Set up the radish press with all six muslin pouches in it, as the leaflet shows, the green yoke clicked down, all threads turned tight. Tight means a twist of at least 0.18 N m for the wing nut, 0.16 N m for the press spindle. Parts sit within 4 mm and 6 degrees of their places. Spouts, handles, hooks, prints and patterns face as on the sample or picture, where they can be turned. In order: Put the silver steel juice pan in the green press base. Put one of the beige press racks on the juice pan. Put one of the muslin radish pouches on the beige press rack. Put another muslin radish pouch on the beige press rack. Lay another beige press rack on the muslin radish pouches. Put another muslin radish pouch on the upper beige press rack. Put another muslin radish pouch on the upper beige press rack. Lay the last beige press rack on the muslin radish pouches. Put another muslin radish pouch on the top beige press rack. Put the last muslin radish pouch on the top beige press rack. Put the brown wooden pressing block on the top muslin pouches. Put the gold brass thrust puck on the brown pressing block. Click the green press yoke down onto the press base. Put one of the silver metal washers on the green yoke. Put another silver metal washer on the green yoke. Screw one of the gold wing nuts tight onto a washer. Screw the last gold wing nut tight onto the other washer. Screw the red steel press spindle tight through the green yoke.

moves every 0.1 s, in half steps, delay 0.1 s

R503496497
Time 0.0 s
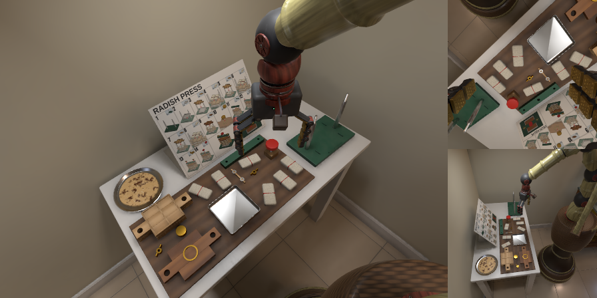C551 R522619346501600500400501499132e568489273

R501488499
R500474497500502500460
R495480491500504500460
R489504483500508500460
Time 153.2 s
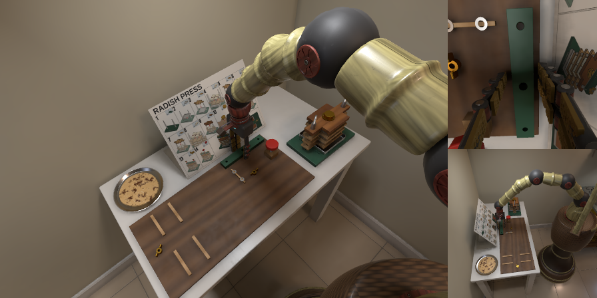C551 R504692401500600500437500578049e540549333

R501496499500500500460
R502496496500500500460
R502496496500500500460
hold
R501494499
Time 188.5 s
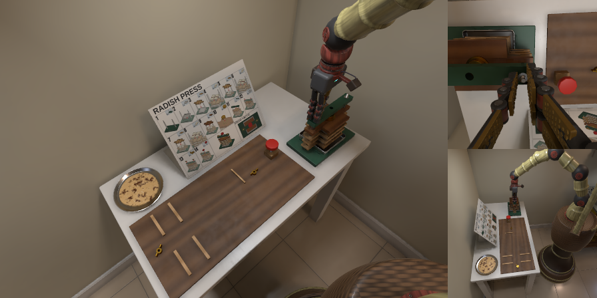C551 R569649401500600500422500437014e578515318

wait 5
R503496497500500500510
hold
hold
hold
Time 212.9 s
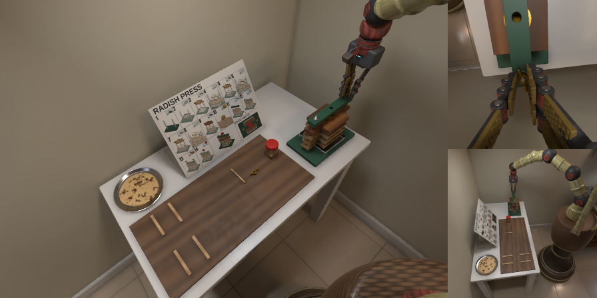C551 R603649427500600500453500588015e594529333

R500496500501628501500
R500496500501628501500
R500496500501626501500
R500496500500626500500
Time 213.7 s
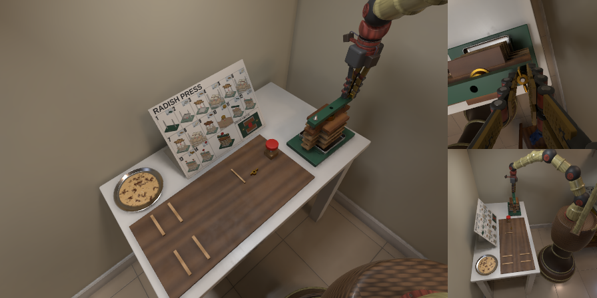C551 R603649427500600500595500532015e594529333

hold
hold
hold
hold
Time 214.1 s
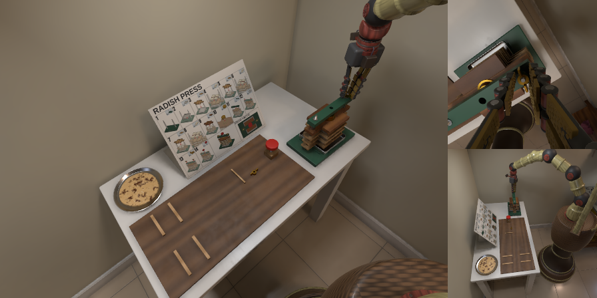C551 R603648427500600501599500511026e594529333

hold
R502496496500500500500
hold
hold
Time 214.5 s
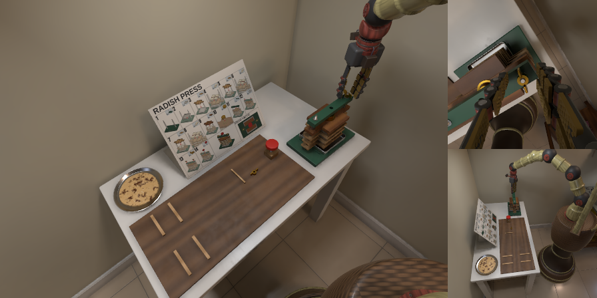C551 R603648427500600501599500511044e594529333

hold
R500496497500470500500
R500496497500438500500
R500496497501406499500
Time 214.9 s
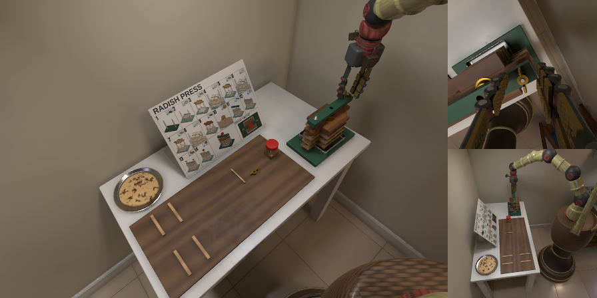C551 R603648427500600501597500524044e594529333

R500498497501388499500
R502496496501376499500
R503496497500374500500
R501496499500374500500
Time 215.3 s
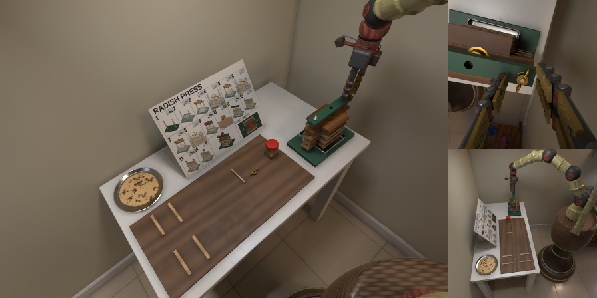C551 R603648427500600501552499586044e594529333

R501498499501374499500
R500498497501372499500
R502496496501372499500
R500496497501374499500
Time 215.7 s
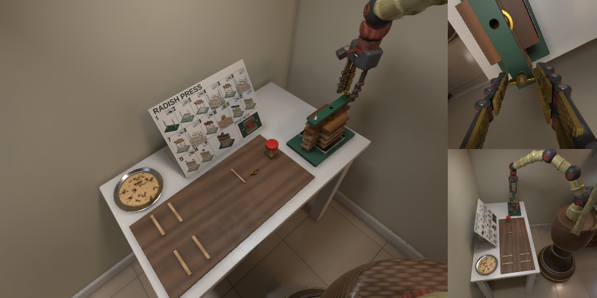C551 R603649427500600501466499594044e594529333

R501496499501374499500
R501496499500374497500
R501496499500374497500
R500496497500374500500
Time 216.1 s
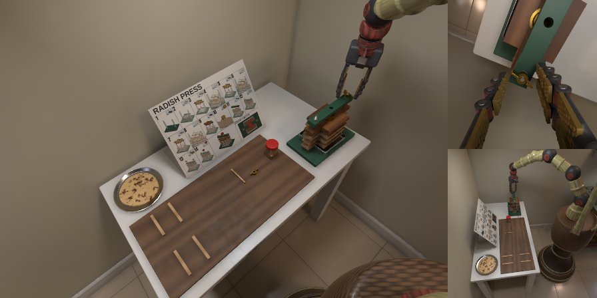C551 R603648427500600501406500533044e594529333

R500496497500372500500
R501496499501372499500
R501498499501374499500
R500498497501374499500
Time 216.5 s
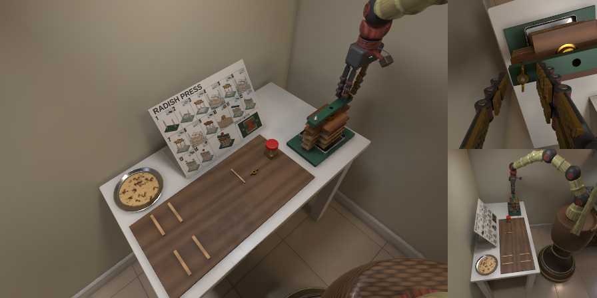C551 R603648427500600501415500447044e594529333

R500496497501374499500
R500496497501372499500
R500496497501374499500
R500498497501374499500
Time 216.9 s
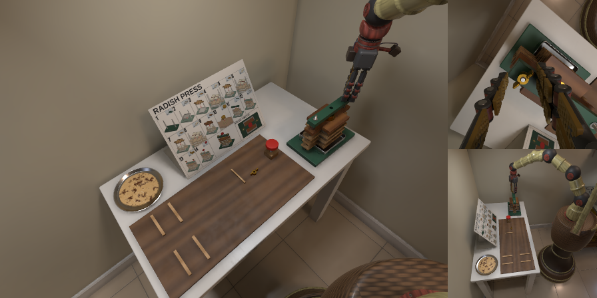C551 R603648427500600501488501401044e594529333

R500496497501374499500
R500496497501372499500
R500496497501376499500
R500496497499394499500
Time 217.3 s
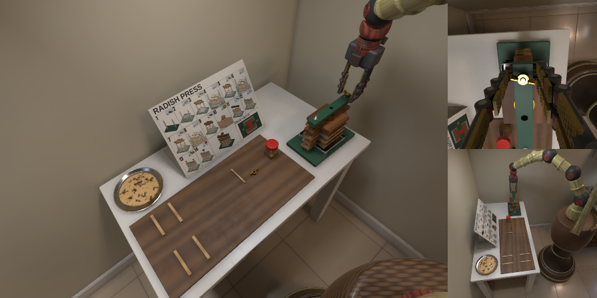C551 R603649427500600501570501428044e594529333

R501496499499418499467
R501496499500452500500
R500498497
hold
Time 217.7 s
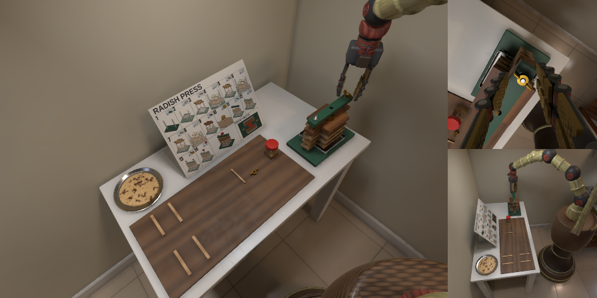C551 R603649427500600500595500470043e594529333

hold
hold
hold
hold
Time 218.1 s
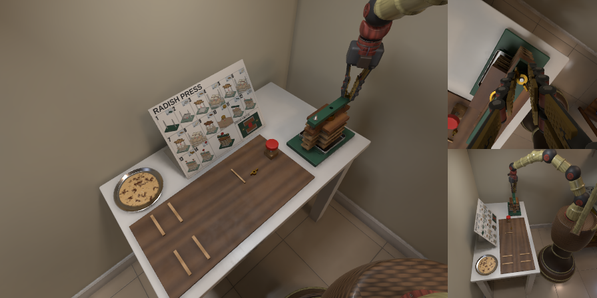C551 R603649427500600500595500470016e594529333

hold
hold
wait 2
R501496499500530500500
R501496499500562500500
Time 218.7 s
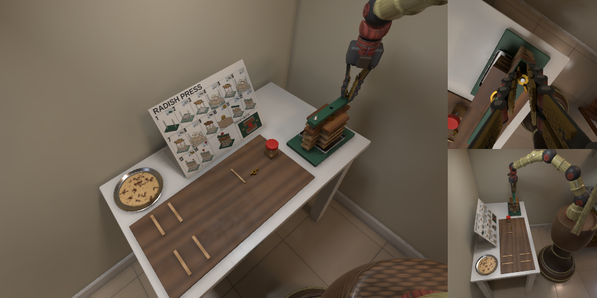C551 R603649427500600500595500469015e594529333

R501496499500594500500
R501496499500612500500
R501496499500624500500
R501496499500626500500
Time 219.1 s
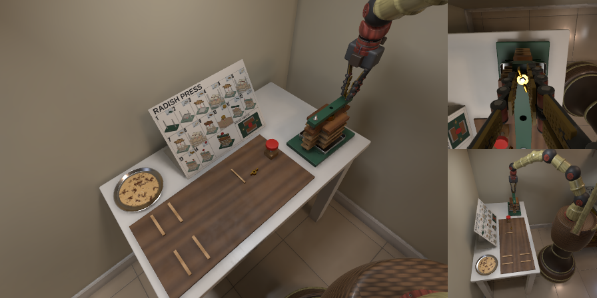C551 R603649427500600500554500416015e594529333

R501496499500628503500
R501496499500628503500
R501496499499628501500
R500496497499626501500
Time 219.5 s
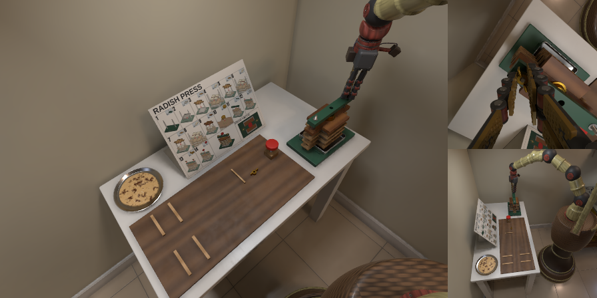C551 R603649427500600501468501405015e594529333

R500496497500626500500
R500496497501626501500
R500496497500628503500
R500496497500628503500
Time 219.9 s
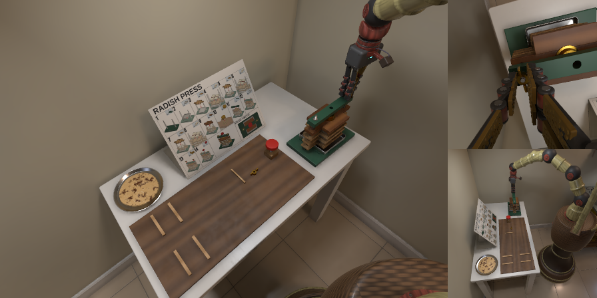C551 R603649427500600501406501465015e594529333

R500496497500626503500
R500496497499626501500
R500496497499628501500
R500496497501628501500
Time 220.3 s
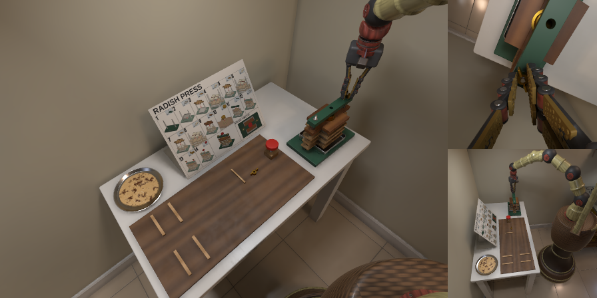C551 R603649427500600500414500550015e594529333

R500496497501626501500
R500496497501626501500
R499496499500628503500
R499496499500628503500
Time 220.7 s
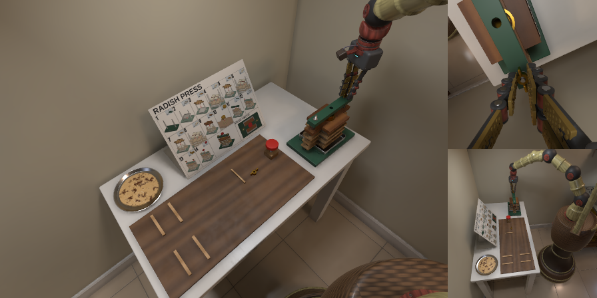C551 R603649427500600501485499599015e594529333

R499496499499626501500
R500496500500626500500
R500496500500626500500
R500496500501624501500
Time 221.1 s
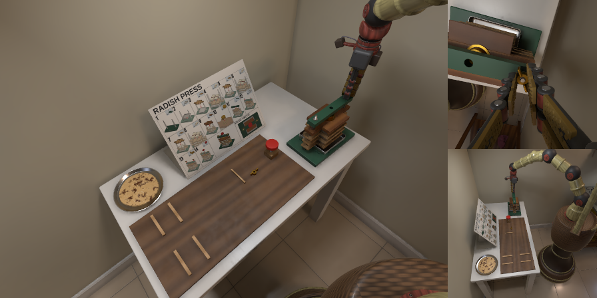C551 R603649427500600500567500574015e594529333

R500496500501608501500
R501496499500584500529
R501496499500548500500
hold
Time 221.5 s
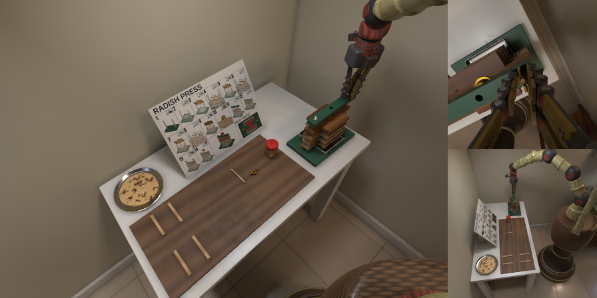C551 R603649427500600500599500514015e594529333

hold
hold
hold
hold
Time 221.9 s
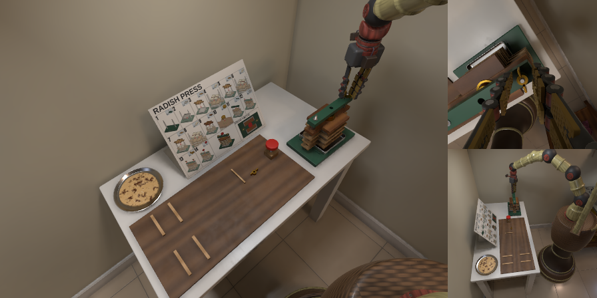C551 R603649427500600501599500511035e594529333

R500496497
hold
hold
R500496497500472500500
R500496497500438500500
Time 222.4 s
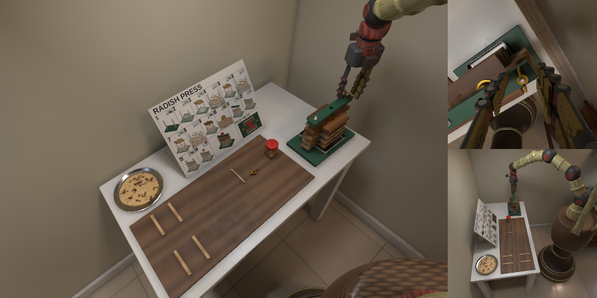C551 R603649427500600501599500512044e594529333

R500496497500406500500
R500498497501386499500
R502498496501376499500
R502496496501374499500
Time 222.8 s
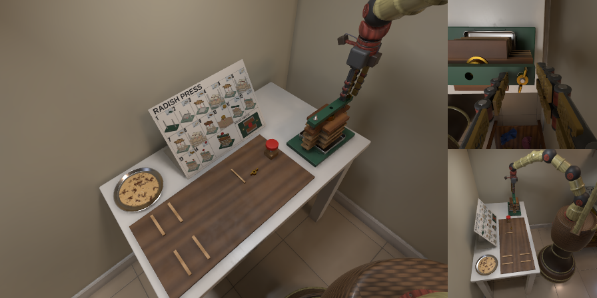C551 R603649427500600501569499572044e594529333

R501496499500374500500
R501496499500374500500
R501498499500374500500
R503496497501374499500
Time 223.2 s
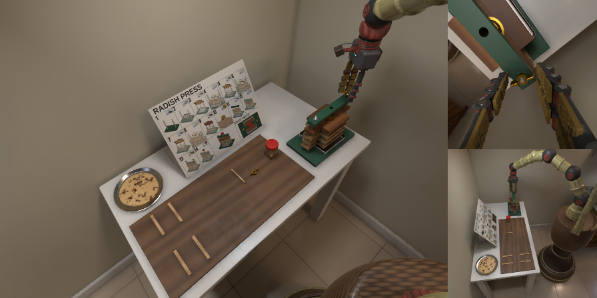C551 R603649427500600501487499599044e594529333

R502496496501372499500
R500496497501372499500
R500496497501374499500
R501496499501374499500
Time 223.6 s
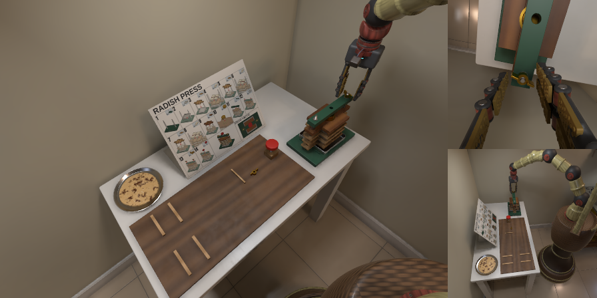C551 R603649427500600501415499552044e594529333

R501496499500374500500
R501496499499374499500
R501498499501374499500
R500498497501372499500
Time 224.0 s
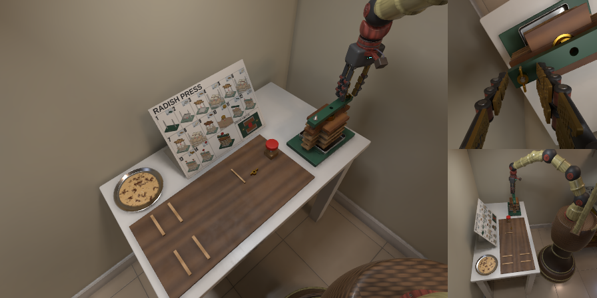C551 R603649427500600500406500467044e594529333

R500496497501372499500
R500496497501374499500
R499496499501374499500
R500498497501374499500
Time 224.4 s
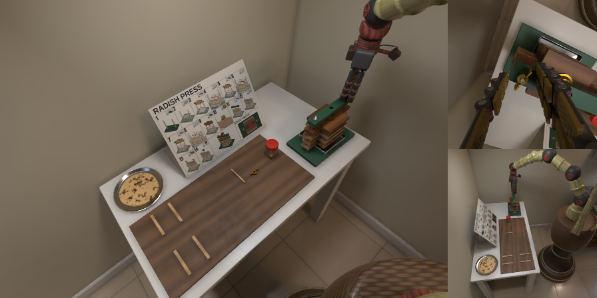C551 R603649427500600501466501406044e594529333

R500496497501374499500
R500496497500374500500
R500496497500374500500
R501496499501376499500
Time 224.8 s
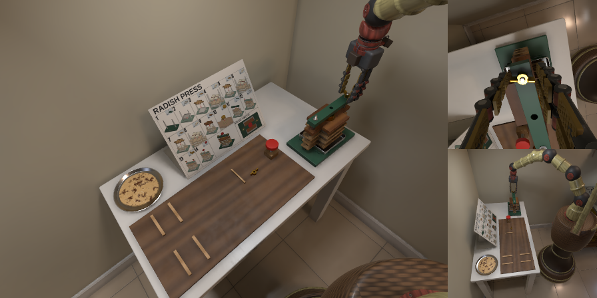C551 R603649427500600500552500415044e594529333

R500498497501394499500
R500496497501418499467
R500496497500452500500
hold
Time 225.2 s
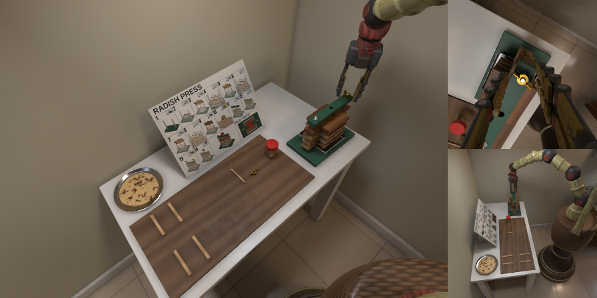C551 R603649427500600501594500467044e594529333

hold
hold
hold
hold
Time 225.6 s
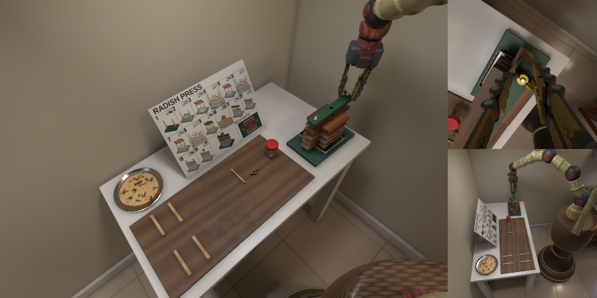C551 R603649427500600500595500470029e594529333

hold
hold
hold
hold
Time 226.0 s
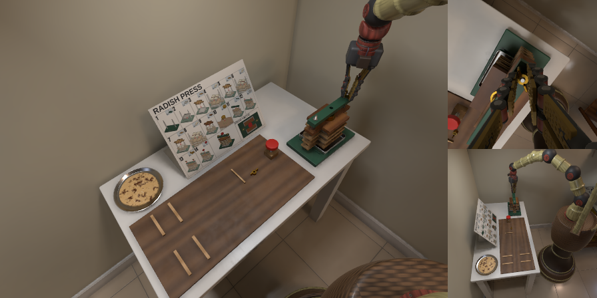C551 R603649427500600500595500470015e594529333

hold
R501496499500528500500
R501496499500562500500
R501496499500594500500
R501496499500612500500
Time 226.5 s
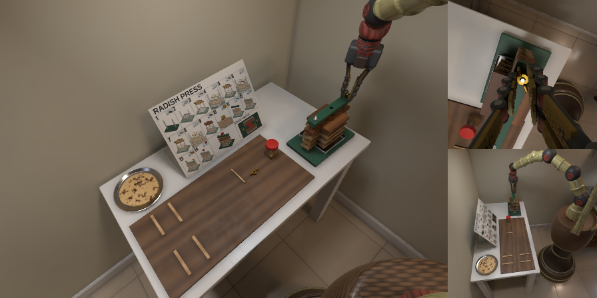C551 R603649427500600500583500445015e594529333

R501496499501624501500
R501496499500626503500
R501496499500628503500
R501496499499628501500
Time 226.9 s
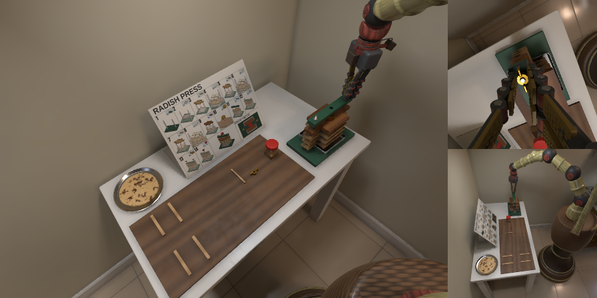C551 R603649427500600501513501401015e594529333

R500496497499626501500
R500496497499626501500
R500496497500626503500
R500496497500628503500
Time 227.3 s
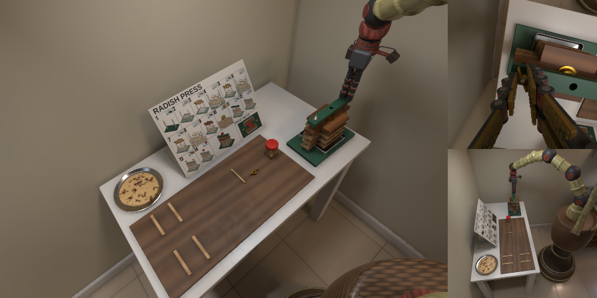C551 R603649427500600500431501428015e594529333

R500496497500628503500
R500496497499628501500
R500496497499626501500
R500496497500626503500
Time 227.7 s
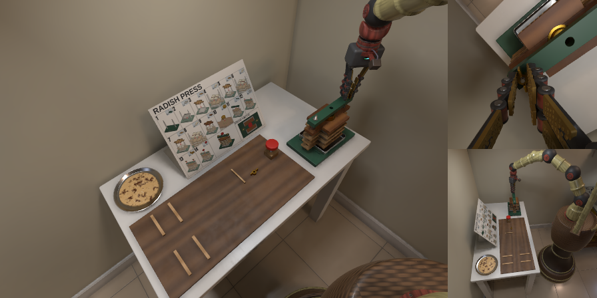C551 R603649427500600500400500509015e594529333

R500496497501626501500
R500496497501628501500
R500496497499628501500
R499496499500626503500
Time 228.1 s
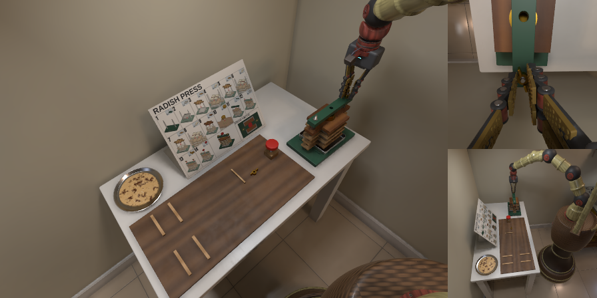C551 R603649427500600501444500583015e594529333

R499496499501626501500
R499496499500628500500
R499496499500628500500
R499496499501626501500
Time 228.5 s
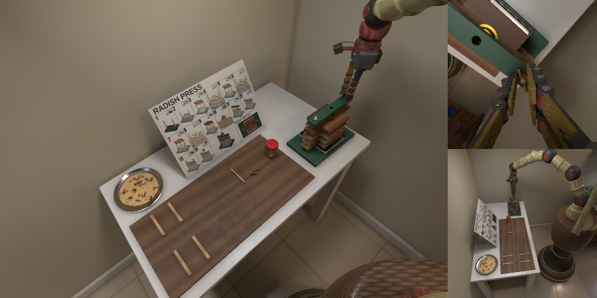C551 R603649427500600500529500596015e594529333

R500496500501626501500
R500496500501624501500
R500496500499606501500
R500496500499582501529
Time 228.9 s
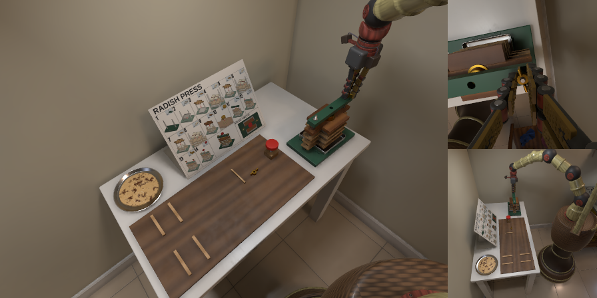C551 R603649427500600501592500539015e594529333

R501496499500548500500
hold
hold
R501496499501500501500
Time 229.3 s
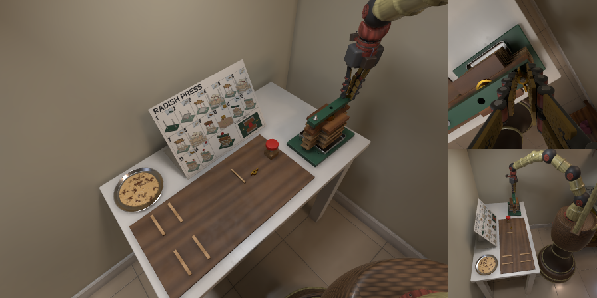C551 R603649427500600500599500511015e594529334

hold
hold
hold
hold
